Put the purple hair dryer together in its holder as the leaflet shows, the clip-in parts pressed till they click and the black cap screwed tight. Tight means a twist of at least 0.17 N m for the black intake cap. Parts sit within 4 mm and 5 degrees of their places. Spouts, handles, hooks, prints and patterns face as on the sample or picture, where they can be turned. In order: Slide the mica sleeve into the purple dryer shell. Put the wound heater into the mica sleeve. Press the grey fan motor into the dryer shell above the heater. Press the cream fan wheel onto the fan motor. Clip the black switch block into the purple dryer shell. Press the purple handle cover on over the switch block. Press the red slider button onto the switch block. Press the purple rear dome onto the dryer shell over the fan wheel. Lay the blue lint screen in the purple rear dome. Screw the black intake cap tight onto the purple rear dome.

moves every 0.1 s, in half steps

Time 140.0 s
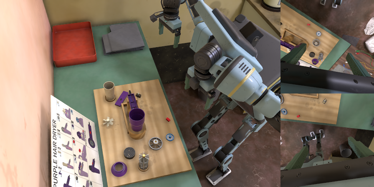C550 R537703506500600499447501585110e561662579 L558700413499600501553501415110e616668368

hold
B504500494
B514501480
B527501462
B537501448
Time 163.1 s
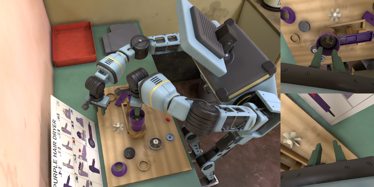C550 R451779451500600500408500538031e502716509 L500743429499600500516500599033e553679375

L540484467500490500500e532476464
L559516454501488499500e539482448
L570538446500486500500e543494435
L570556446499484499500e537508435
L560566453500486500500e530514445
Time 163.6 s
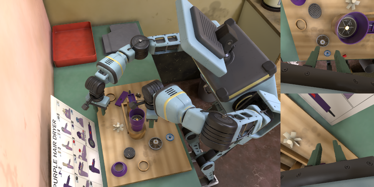C550 R451778451500600500408500538031e502716509 L516751416500600500504500600041e563676360

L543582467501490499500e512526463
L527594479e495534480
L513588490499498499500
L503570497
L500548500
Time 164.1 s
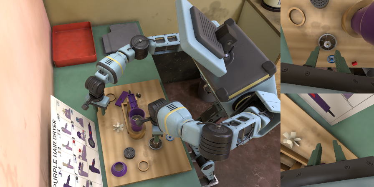C550 R451779451500600500408500538031e502716509 L521772412500600500500500600041e562684355

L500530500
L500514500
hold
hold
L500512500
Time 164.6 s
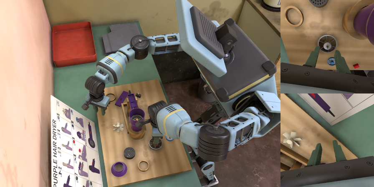C550 R451779451500600500408500538031e502716509 L521775412500600500500500600041e560686356

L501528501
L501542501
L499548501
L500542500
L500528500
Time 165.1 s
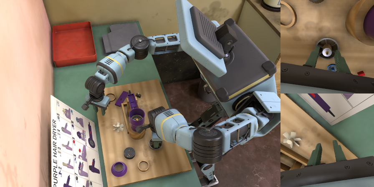C550 R451779451500600500408500538031e502716509 L521786412500600500500500600041e557692357

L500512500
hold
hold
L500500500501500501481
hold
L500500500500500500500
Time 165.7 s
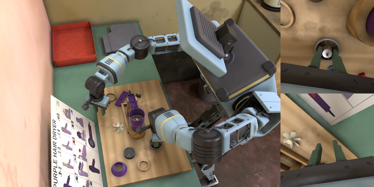C550 R451779451500600500408500538031e502716509 L521787412500600500500500600025e557693356

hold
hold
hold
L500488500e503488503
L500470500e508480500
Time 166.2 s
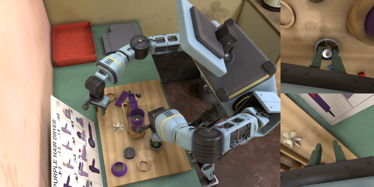C550 R451779451500600500408500538031e502716509 L521785412500600500500500600025e557692357

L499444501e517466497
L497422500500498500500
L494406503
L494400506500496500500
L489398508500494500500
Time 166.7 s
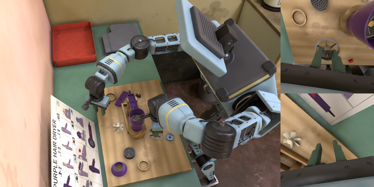C550 R451779451500600500408500538031e502716509 L520762413499600500498500600025e563682356

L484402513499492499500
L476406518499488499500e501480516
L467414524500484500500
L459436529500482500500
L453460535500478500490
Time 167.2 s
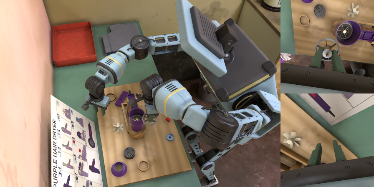C550 R451779451500600500408500538031e502716509 L512740419500600500484500599025e563675361

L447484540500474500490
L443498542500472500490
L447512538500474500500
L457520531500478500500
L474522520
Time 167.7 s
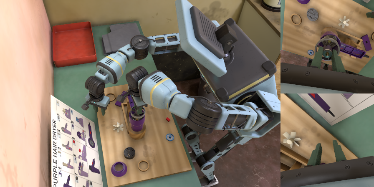C550 R451779451500600500408500538031e502716509 L499742429501600500463500593024e554677375

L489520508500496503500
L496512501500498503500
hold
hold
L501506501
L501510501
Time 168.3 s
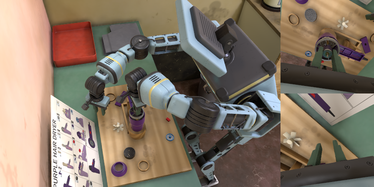C550 R451779451500600500408500538031e502716509 L498744429500600500462500592024e553678377

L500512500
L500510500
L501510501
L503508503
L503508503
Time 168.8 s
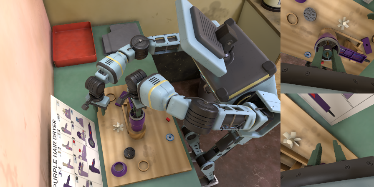C550 R451779451500600500408500538031e502716509 L498747430500600500462500592024e552679376

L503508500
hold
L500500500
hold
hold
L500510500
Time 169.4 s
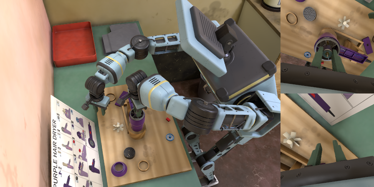C550 R451779451500600500408500538031e502716509 L498748430500600500462500592024e552680376

L500522500
L500534500
L500540500
L500536500
L500528500
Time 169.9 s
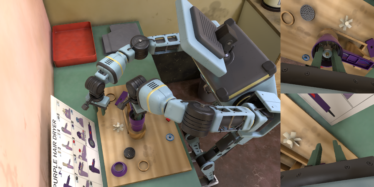C550 R451779451500600500408500538031e502716509 L498756430500600500462500592024e550683376

L500522500
L500524500e496506504
L500530500e494508506
L500536500e494510503
hold
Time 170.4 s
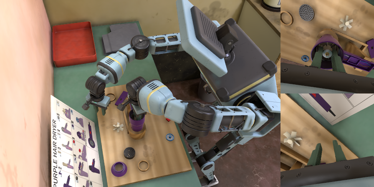C550 R451778451500600500408500538031e502716509 L498757430499600500462500592024e550683376

hold
hold
hold
L500520500
L500504500500500500510
L500502500500500500508
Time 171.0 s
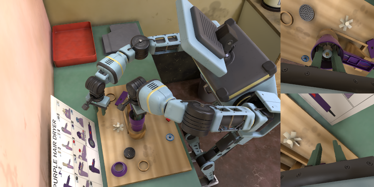C550 R451779451500600500408500538031e502716509 L498757430499600500462500592026e550683376

L500500500
hold
hold
L500500500
hold
hold
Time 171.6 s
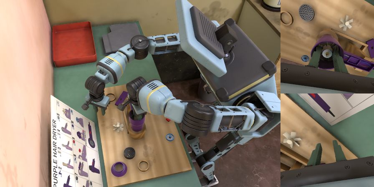C550 R451779451500600500408500538031e502716509 L498757430499600500462500592032e550683376

L500486500
L500470500
L499450499
R501500499 L499438496500498500500
R506500494500490500500 L495444486500494500500
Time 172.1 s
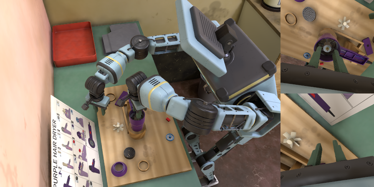C550 R451779451500600500408500538031e502716509 L498748429499600500461500592032e552679376

R513500490500478500500e500492500 L488462473500488500530
R521502485500464500500e500488503 L478492452500480500500
R529500481500452500500 L472516435500474500500
R534502478501444499500 L470538423501470499500
R533500476501442499500 L467548418500468500500
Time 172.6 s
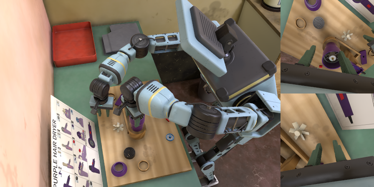C550 R457778447500600500400500503031e502715510 L492747416499600501444499583062e554681370

R533502476501442499500 L466556419500468500500
R536502476500442497500 L467560420500470500500
R536500476499444499500 L468564425500470500500
R533500476500444500500e501494496 L470564426500470500500
R533500476500444500500e501494493 L471564428499472499500
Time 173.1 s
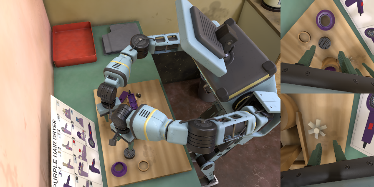C550 R466779441500600500413500451031e502715509 L484763395500600501423500563062e552691364

R533500476501444499500e503498492 L471562430499474501500
R531500478501446499500e503498492 L474554442499476501500
R529500481500452500500e501498493 L479544453500480500500
R521500488499466499500 L488530470500488500500
R513500493499480499500 L493518482499494501500
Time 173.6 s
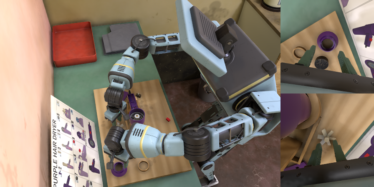C550 R474778435500600500443500418031e502714507 L478776380500600501412500547062e550701363

R506502497500490500500 L497508491
L500502497500498500500
L500500500
hold
R500502500
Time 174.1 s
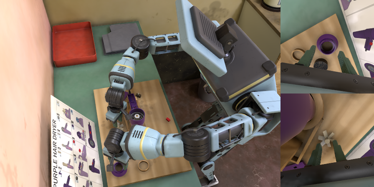C550 R475779435500600500446500416031e502714507 L478777379500600500411500546062e550702363

R500508500
R500518500
R500528500
R500534500
R500528500
